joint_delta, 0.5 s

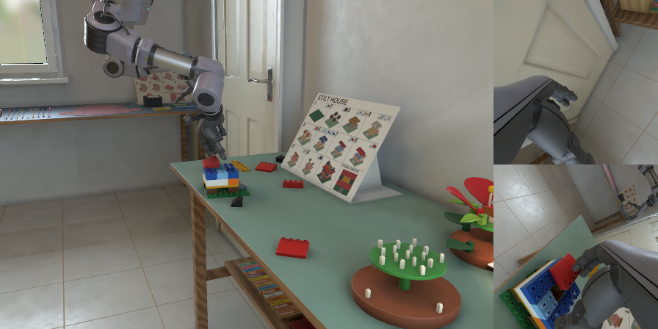R joints -16 56 86 97 -72 -133, 313 -495 121, 37 5 -93, -32 94 -8, 74, tips 15 2 124, 25 91 125, 5 91 125, -11 40 66, -27 38 59. L joints -29 11 126 -4 -89 -1, 218 358 152, -47 26 -85, -88 -3 48, 96, tips 15 12 123, 26 -105 124, 5 -106 125, -16 -106 122, -39 -101 104. Torso joints 576. Base. Camera 254 -1757 428, 11 96 -26, 99 -12 0

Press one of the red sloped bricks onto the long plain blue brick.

R521466457479488446499t500500500i500500500m500501500r500500499l500500500 L499504501503499503500l500499499 B500500500
